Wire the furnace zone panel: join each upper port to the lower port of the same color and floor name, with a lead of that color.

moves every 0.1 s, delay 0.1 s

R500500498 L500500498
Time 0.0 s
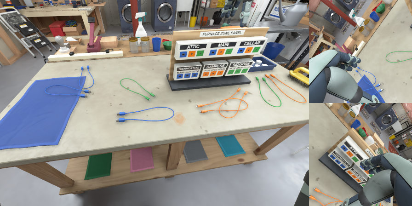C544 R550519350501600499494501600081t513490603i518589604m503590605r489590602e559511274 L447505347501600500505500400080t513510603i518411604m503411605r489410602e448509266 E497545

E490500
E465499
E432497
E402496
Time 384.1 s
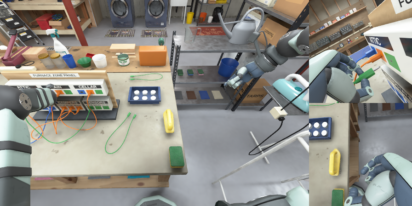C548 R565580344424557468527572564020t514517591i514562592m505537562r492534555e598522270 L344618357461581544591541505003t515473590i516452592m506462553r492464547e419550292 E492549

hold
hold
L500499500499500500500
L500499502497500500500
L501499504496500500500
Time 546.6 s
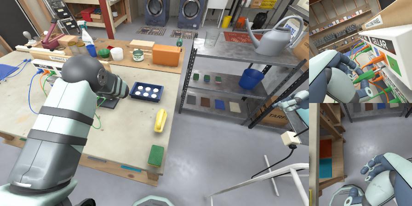C548 R597581319419558493546572552020t514517590i514562591m505537563r492534555e589513249 L416619383471577557591541491003t514473591i515453592m506462553r491464548e458544311 E510549

hold
hold
L499498500499500500500
L499496501498500500500
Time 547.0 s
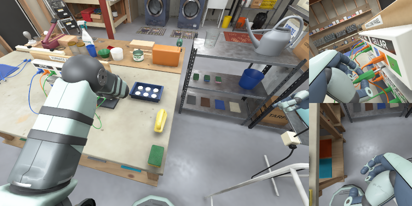C548 R597581319419558493546572552020t514517590i514562591m505537563r492534555e589513249 L416618383471577557591541491003t514473591i515453592m506462553r491464548e458544311 E510549

L499495501498500499500
L499495501497499499500
L500495501497499500500
L500495501498500500500
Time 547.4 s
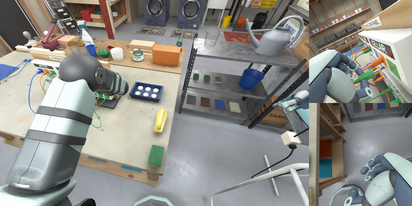C548 R597581319419558493546572552020t514517590i514562591m505537563r492534555e589513249 L416617384471579553591540490003t514473591i515453592m506462553r491464548e458543310 E510549

L500495502498500500500
L499495502497499500500
L499496502
L500498503
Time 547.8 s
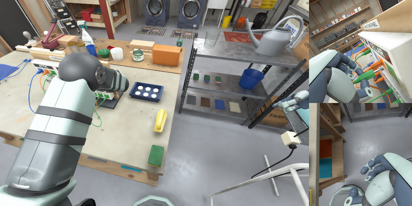C548 R597581319419558493546572552020t514517590i514562591m505537563r492534555e589513249 L416615385471581550591540489003t514473591i515453592m506462553r491464548e458542310 E510549

L500500503
L500500503
L500499503
L501499502
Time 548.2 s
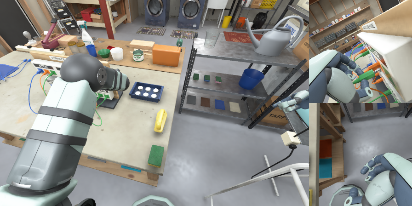C548 R597581319419558493546572552020t514517590i514562591m505537563r492534555e589513249 L416615387471581550591540489003t514473591i515453592m506462553r491464548e458543310 E510549

L501499501
L500499500
L499500501
L498501501
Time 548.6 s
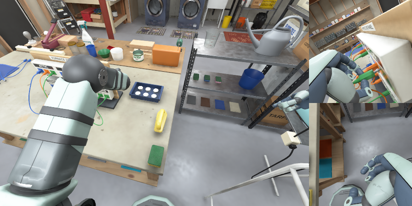C548 R597581319419558493546572552020t514517590i514562591m505537563r492534555e589513249 L417614388470581550591540489003t514473591i515453592m506462553r491464548e459544311 E510549

L498501502
L499499502
L499500499t501493497i501506498
L500500499i501507497
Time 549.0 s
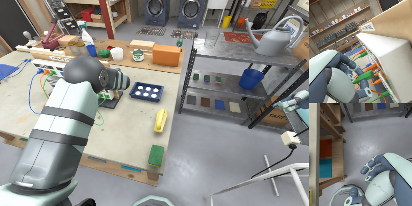C548 R597581319419558493546572552020t514517590i514562591m505537563r492534555e589513250 L417615389470581550591540489003t513473590i515453592m506462553r491464548e459545311 E510549

Lt502493497m500500499r500500499
hold
hold
hold
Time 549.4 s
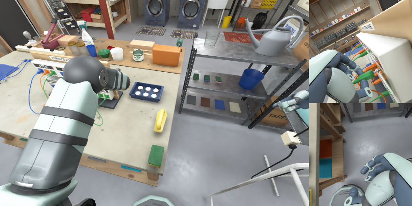C548 R597581319419558493546572552020t514517590i514562591m505537563r492534555e589513250 L417615389470581550591540489003t513473590i515453592m506462553r491464547e459545311 E510549

hold
Lt502491496i502508496
Li502509495
Lt502490495i502510494
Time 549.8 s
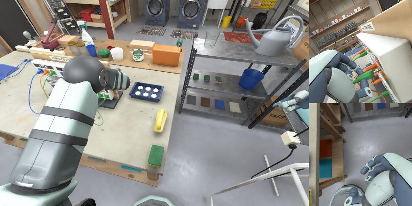C548 R597581319419558493546572552020t514517590i514562591m505537563r492534555e589513250 L417615389470581550591540489002t513473590i516453593m506462553r491464547e459545311 E510549

L499499500500498499500t502490495
L499499501
hold
L499499500
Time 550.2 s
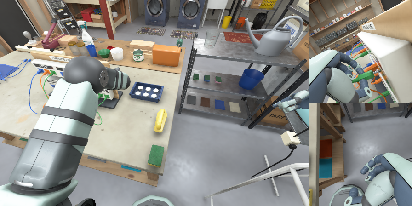C548 R597581320419558493546572552020t514517590i514562591m505537563r492534555e589513250 L416615389470582550592539491002t513472590i517453592m506462553r491464547e459545311 E510549

L500498500
L502498500
L503498500
L503499500
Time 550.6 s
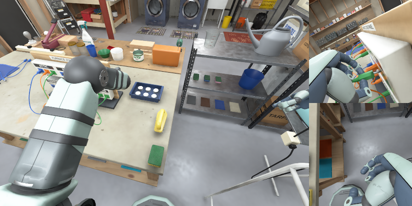C548 R597581320419558493546572552020t514517590i514562591m505537563r492534555e589513250 L417614389470582550591539491002t513472590i517453592m506462553r491464547e459545311 E510549

L502500500
L501502500
L500502501
L499502501
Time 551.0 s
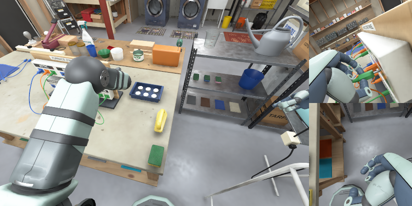C548 R597581320419558493546572552020t514517590i514562591m505537563r492534555e589513250 L417615389470582550592539491002t513472590i517453592m506462553r491464547e460545311 E510549

L498501501
hold
L500499501
Lt504490495
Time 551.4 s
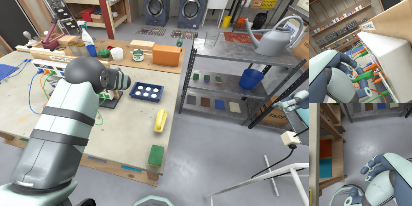C548 R597581320419558493546572552020t514517590i514562591m505537563r492534555e589513250 L417615389470582550592539491002t513472590i517453592m506462553r491464547e459546312 E510549

hold
hold
L500499501
L500499502501500501500
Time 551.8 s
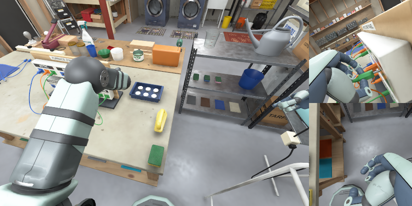C548 R597581320419558493546572552020t514517590i514562591m505537563r492534555e589513250 L417615389470582550592539491002t513472590i517453592m506462553r491464547e459545312 E510549

L501500502
L501500503
L501500505
L499500500500500500500
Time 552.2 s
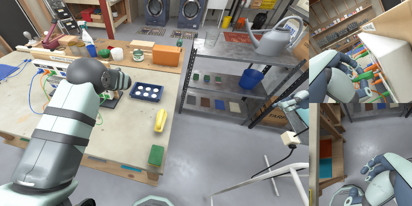C548 R597581320419558493546572552020t514517590i514562591m505537563r492534555e589513250 L417615390469581550591540491002t513472590i517453592m506462553r491464547e460546312 E510549

L500500499
hold
hold
hold
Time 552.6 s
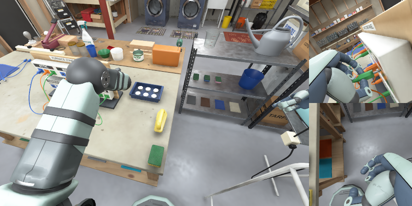C548 R597581320419558493546572552020t514517590i514562591m505537563r492534555e589513250 L417615389469581550591540491002t514472590i517453592m506462553r491464547e460546312 E510549

hold
hold
hold
hold
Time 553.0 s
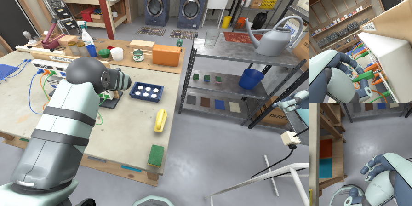C548 R597581320419558493546572552020t514517590i514562591m505537563r492534555e589513250 L417615389469581550591540491002t514473590i517453592m506462553r491464547e460546312 E510549

hold
L500500498
L500500496501500500500
L499500495504498499500
L499501496506497498500t503493497i500508496
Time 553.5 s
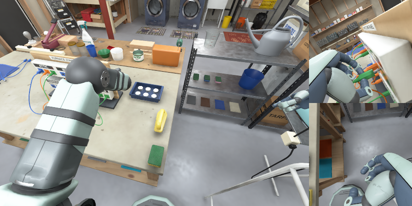C548 R597581320419558493546572552020t514517590i514562591m505537563r492534555e589513250 L417615388469581550591540491002t515473590i517453592m506462553r491464547e460545311 E510549

L498501497505497499500t501495499i499505498
hold
Lr500500501
Lm500500501
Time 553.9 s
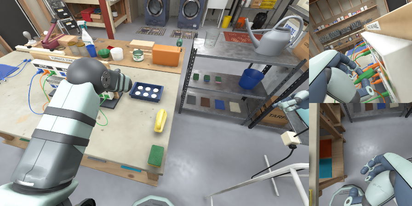C548 R597581319419558493546572552020t514517590i514562591m505537563r492534555e589513249 L417615388468578554592539497003t516473590i515453593m506462553r491464547e460546311 E510549

hold
hold
hold
L499499498
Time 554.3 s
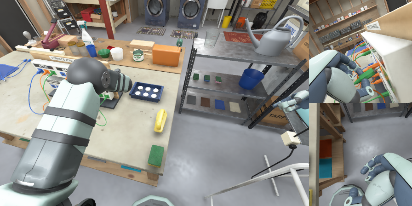C548 R597581319419558493546572552020t514517590i514562591m505537563r492534555e589513249 L417615388468578554592540497003t516473591i515453593m506462553r491464548e460546311 E510549

hold
hold
hold
hold
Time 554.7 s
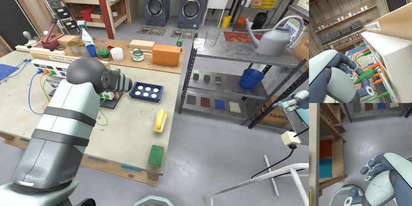C548 R597581319419558493546572552020t514517590i514562591m505537563r492534555e589513249 L417615387468578554592540497003t516473591i515453593m506462553r491464548e460546311 E510549

hold
hold
L498500498498502500500
L498499498496505500500
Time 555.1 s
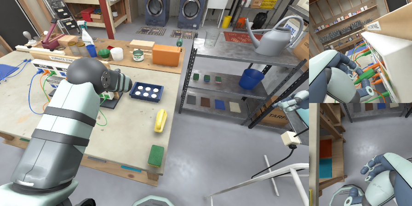C548 R597581319419558493546572552020t514517590i514562591m505537563r492534555e589513249 L417615387468578554592540497003t516473591i515453593m506462553r491464548e460546311 E510549

L498499498495506500500
L498499498495506501500
L498499499494507501500t499495498i501506497
L498498500493508501500
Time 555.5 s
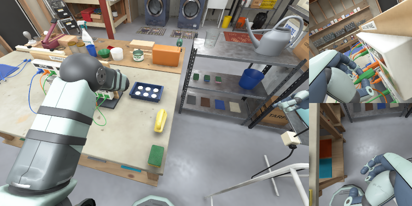C548 R597581319419558493546572552020t514517590i514562591m505537563r492534555e589513249 L417615387472581551591540487003t516473591i515453593m506462553r491464548e458543310 E510549

L499498500495506501500
L500499500
L501499501
L501499501
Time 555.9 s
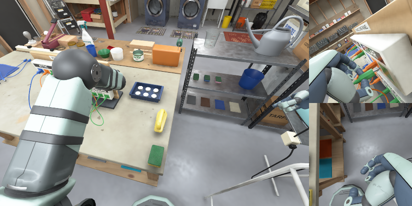C548 R597581319419558493546572552020t514517590i514562591m505537563r492534555e589513249 L417615388475584548589540477003t515473591i515453593m506462553r491464548e457540309 E510549

L499500501
L497500501
L498500501
L500500502
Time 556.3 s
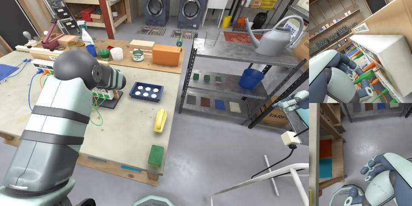C548 R597581319419558493546572552020t514517590i514562591m505537563r492534555e589513249 L417615389475584548589540477003t514473591i515453593m506462553r491464548e456541309 E510549

L501499503
L499500499t501494498i502507496
L500500498i502508495
Lt501493497m500500499r500500499
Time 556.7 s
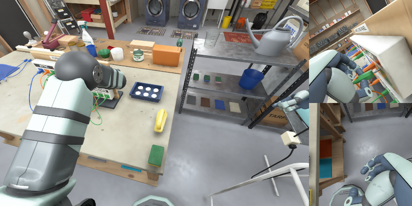C548 R597581320419558493546572552020t514517590i514562591m505537563r492534555e589513250 L417615389475584548589540477003t514473591i516453593m506462553r491464548e457542310 E510549

hold
L499499499i500507496
hold
Lt502495498i500505497
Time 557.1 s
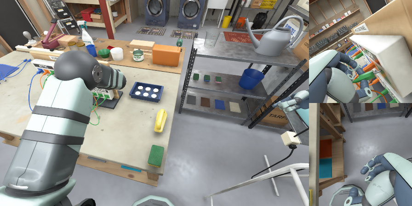C548 R597581319419558493546572552020t514517590i514562591m505537563r492534555e589513249 L417615389475584548589540477003t513473590i516453592m506462553r491464547e457541310 E510549

hold
Lm500500501r500500501
hold
L499499498
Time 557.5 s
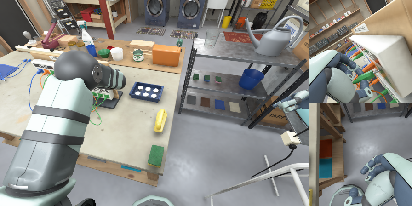C548 R597581319419558493546572552020t514517590i514562591m505537563r492534555e589513249 L417615389475584548589540477003t513474591i515453592m506462553r491464547e457541310 E510549

L499499496
L498500494500499500500
L498500495503495500500
L499499497505492499500
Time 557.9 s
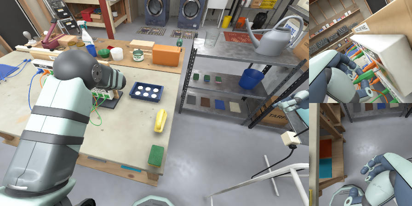C548 R597581319419558493546572552020t514517590i514562591m505537563r492534555e589513249 L417615388475584548589540477003t514474591i515453592m506462553r491464548e457541309 E510549

L500499498506490499500
L500500498506490499500
L499500498504494499500
hold
